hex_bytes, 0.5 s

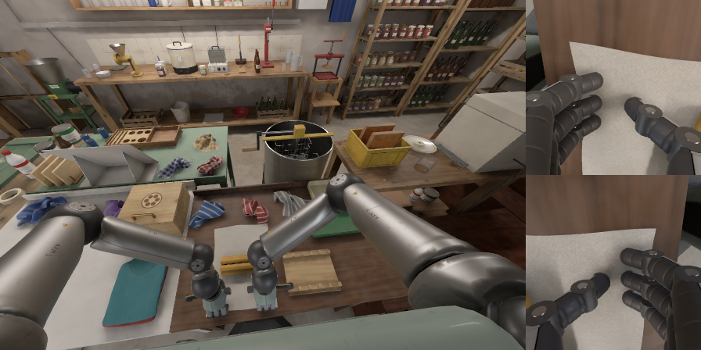R 7 799 125, 1 100 -3, 12 -3 -99, 9, tips 0 -12 142, 23 15 146, 0 15 146, -23 15 146. L -158 797 109, 1 100 -4, -11 4 99, 20, tips 0 20 145, 23 -18 147, 0 -18 147, -23 -18 147. Base. Camera 816, 0 73 69, 100 0 0

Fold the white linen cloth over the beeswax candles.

804800806800800800FD88007F67FB8007FB7FF8008067FD8007FC7FC7F7801803800800800FFF8007747C58008557E68008557E68008557E6800800800
